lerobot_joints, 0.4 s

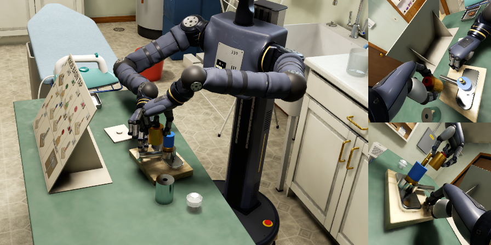R joints 59 27 -70 102 22 -43 45, 604 46 35, 41 32 -86, 67 53 52, 0, tips 16 48 122, 25 53 126, 7 52 126, -10 42 58, -22 42 53. L joints 103 35 -93 69 113 -64 -26, 651 148 166, 0 0 -100, -54 84 0, 39, tips 15 -19 124, 23 -73 125, 7 -73 125, -10 -41 57, -21 -41 52. Torso joints 629. Camera 1540 1027 919, -66 -57 -50, -68 73 6
{"right_j1.pos": 59.5, "right_j2.pos": 27.3, "right_j3.pos": -69.8, "right_j4.pos": 102.2, "right_j5.pos": 22.3, "right_j6.pos": -43.2, "right_j7.pos": 45.4, "right_grip.pos": 0, "right_thumb_x.pos": 15.7, "right_thumb_y.pos": 47.7, "right_thumb_z.pos": 121.6, "right_index_x.pos": 24.7, "right_index_y.pos": 52.6, "right_index_z.pos": 125.7, "right_middle_x.pos": 6.7, "right_middle_y.pos": 51.7, "right_middle_z.pos": 125.8, "right_ring_x.pos": -10.4, "right_ring_y.pos": 42.3, "right_ring_z.pos": 57.8, "right_little_x.pos": -21.7, "right_little_y.pos": 41.6, "right_little_z.pos": 52.6, "left_j1.pos": 103.0, "left_j2.pos": 35.3, "left_j3.pos": -92.8, "left_j4.pos": 68.9, "left_j5.pos": 113.4, "left_j6.pos": -64.3, "left_j7.pos": -25.7, "left_grip.pos": 41, "left_thumb_x.pos": 15.2, "left_thumb_y.pos": -19.0, "left_thumb_z.pos": 124.1, "left_index_x.pos": 23.4, "left_index_y.pos": -73.3, "left_index_z.pos": 125.2, "left_middle_x.pos": 6.5, "left_middle_y.pos": -72.8, "left_middle_z.pos": 125.0, "left_ring_x.pos": -9.7, "left_ring_y.pos": -41.0, "left_ring_z.pos": 57.5, "left_little_x.pos": -21.5, "left_little_y.pos": -40.5, "left_little_z.pos": 52.5, "t1.pos": 628.9}

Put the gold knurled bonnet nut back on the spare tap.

{"right_j1.pos": 59.0, "right_j2.pos": 26.7, "right_j3.pos": -70.5, "right_j4.pos": 100.6, "right_j5.pos": 22.4, "right_j6.pos": -42.7, "right_j7.pos": 45.1, "right_grip.pos": 0, "right_thumb_x.pos": 16.1, "right_thumb_y.pos": 48.7, "right_thumb_z.pos": 121.7, "right_index_x.pos": 22.9, "right_index_y.pos": 47.2, "right_index_z.pos": 123.6, "right_middle_x.pos": 6.0, "right_middle_y.pos": 44.8, "right_middle_z.pos": 123.0, "right_ring_x.pos": -10.6, "right_ring_y.pos": 42.4, "right_ring_z.pos": 57.7, "right_little_x.pos": -21.6, "right_little_y.pos": 41.4, "right_little_z.pos": 53.0, "left_j1.pos": 106.0, "left_j2.pos": 38.1, "left_j3.pos": -88.4, "left_j4.pos": 77.3, "left_j5.pos": 120.4, "left_j6.pos": -72.7, "left_j7.pos": -33.8, "left_grip.pos": 26, "left_thumb_x.pos": 16.1, "left_thumb_y.pos": -29.5, "left_thumb_z.pos": 122.3, "left_index_x.pos": 22.7, "left_index_y.pos": -67.5, "left_index_z.pos": 124.3, "left_middle_x.pos": 6.5, "left_middle_y.pos": -66.9, "left_middle_z.pos": 123.3, "left_ring_x.pos": -10.2, "left_ring_y.pos": -42.7, "left_ring_z.pos": 55.6, "left_little_x.pos": -21.3, "left_little_y.pos": -40.9, "left_little_z.pos": 51.6, "t1.pos": 628.3}
